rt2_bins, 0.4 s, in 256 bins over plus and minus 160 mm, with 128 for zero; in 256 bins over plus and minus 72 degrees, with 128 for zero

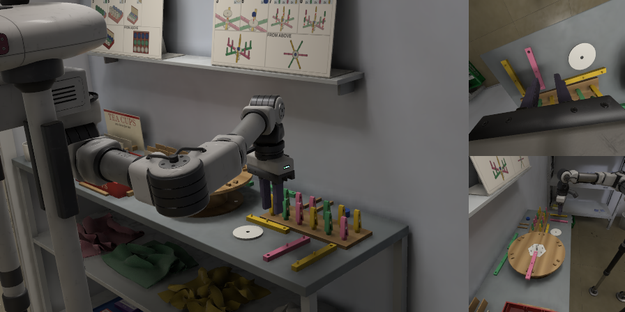R 573 -247 104, 1 0 -100, 14 99 0, 30. Base. Camera -351 -1126 642, 65 70 -31, 71 -70 -7

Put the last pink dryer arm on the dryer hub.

0 123 106 91 128 128 130 186 128 128 128
